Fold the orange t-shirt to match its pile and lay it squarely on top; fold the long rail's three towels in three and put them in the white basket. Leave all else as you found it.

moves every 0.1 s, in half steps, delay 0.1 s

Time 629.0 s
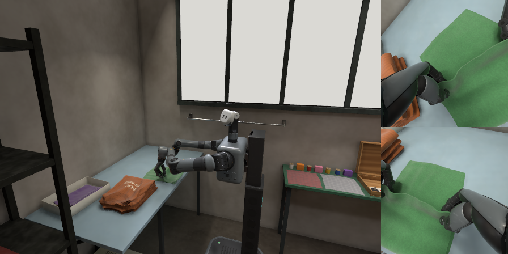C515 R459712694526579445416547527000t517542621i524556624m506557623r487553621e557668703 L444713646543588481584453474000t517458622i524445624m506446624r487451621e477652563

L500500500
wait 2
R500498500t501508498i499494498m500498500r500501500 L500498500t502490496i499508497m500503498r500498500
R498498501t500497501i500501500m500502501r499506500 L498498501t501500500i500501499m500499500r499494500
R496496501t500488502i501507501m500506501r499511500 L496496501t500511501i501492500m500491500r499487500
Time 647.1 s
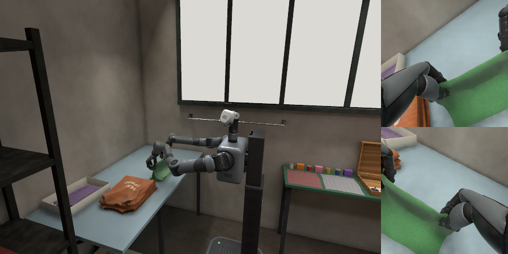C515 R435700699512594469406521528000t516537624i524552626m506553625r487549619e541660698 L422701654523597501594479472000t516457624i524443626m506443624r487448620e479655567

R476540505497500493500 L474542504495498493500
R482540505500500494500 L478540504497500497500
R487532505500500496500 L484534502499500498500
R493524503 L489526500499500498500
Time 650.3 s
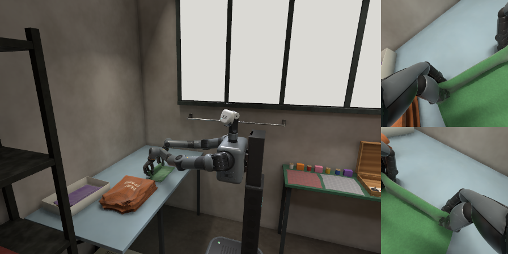C515 R430711700517593468408526528003t516537624i524556625m506556625r487555621e533661691 L416713655527596499592474472003t516462623i524442625m506442625r486442621e485654579

R496496500501500504500t500497500i500504499m500503500r500504500 L496496501501500504500t500504500i500498500m500499500r500499500
R494498500502500506500t500492500i501507500m500508500r499508500 L493496503500500506500t500508500i501493500m500493500r499493500
R491498504503500507500t500498500i500502500m500502500r500503500 L489498504501500508500t500502500i500498500m500497500r500497500
R485500506502502510500t500493500i501506501m500506500r499507500 L483500506504502509500t500507500i501493500m500492500r499492500
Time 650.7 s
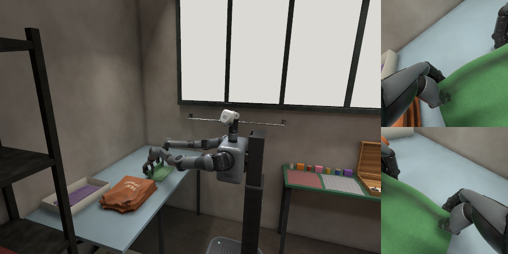C515 R429711700514594469407523528014t517531623i525562624m506562625r486562621e534661691 L415712656523597500593478472015t517469624i525437624m506438625r486437621e485654579

R481500507503502514500t500498500i500502500m500502500r500503500 L479500508505502513500t500502500i500498500m500498500r500498500
R475498507504502516500t500492500i501507500m500507500r499508500 L475498507504502516500t500507500i501493500m500493500r499493500
R475496507506502515500t500498500i500502500m500502500r500501500 L473496508504502516500t500502500i500498500m500498500r500498500
R481488505506502515500t500493500i501506500m500506500r499506500 L478488509506502515500t500507500i501493500m500493500r499493500
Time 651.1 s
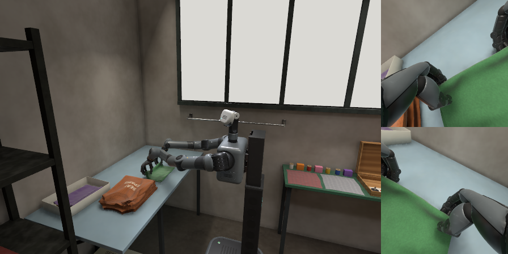C515 R423710702503596472405512530025t517526624i525567624m506568625r485568621e534662691 L409712658514599502594488469026t517474624i525432624m506432625r485431621e485654580

R489482504504502516500t500498500i500502500m500502500r500501500e516504515 L487480505506500515500t500502500i500498500m500498500r500498500
R496472501502502512500t500493500i501507500m500507500r499507500e518498519 L494474500504500511500t500507500i501493500m500493500r499494500
R502468499503500507500t500498500i500502500m500502500r500501500 L500468500503502507500t500502500i500499500m500498500r500499500
R507470497503500503500t500493500i501506500m500506500r499506500 L506468498t500507500i501494500m500493500r499494500
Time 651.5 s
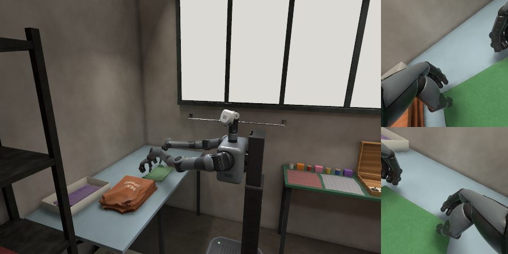C515 R421705703493597475405501531037t517520624i526573625m506574625r485574621e537662694 L406706659504600506595499468038t517480624i526426624m506425625r485426621e483655575

R515474494504502499500t500498500i500501500m500501500r500502500 L513474495t500502500i500499500m500499500r500498500e482496470
R522478491t500493500i501507500m500507500r499507500 L521480492499502498500t500507500i501493500m500494500r499493500
R526484490501500497500t500498500i500502500m500502500r500502500 L526484490t500502500i500498500m500499500r500498500
R528488489503500497500t500493500i501507500m500507500r499506500 L529488491t500507500i501493500m500493500r499493500
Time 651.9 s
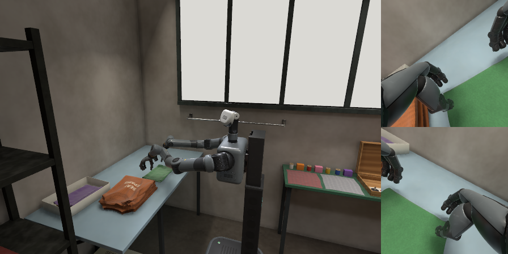C515 R425701701494597477405501532045t516516624i526578625m506578625r485578621e540662696 L410702658504600506594498467047t517485624i526422625m506421625r485421621e480655570

R530488489503502497500t500498500i500501500m500501500r500501500 L529490491499502498500t500502500i500499500m500499500r500499500
R529490491t500493500i501506500m500506500r499507500 L526492490t500507500i501494500m500494500r499494500
R524492491499500498500t500499500i500501500m500501500r500502500 L522492491499500496500t500502500i500499500m500499500r500499500
R521494492500500496500t500493500i501507500m500507500r499507500 L519494493t500507500i501493500m500493500r499493500
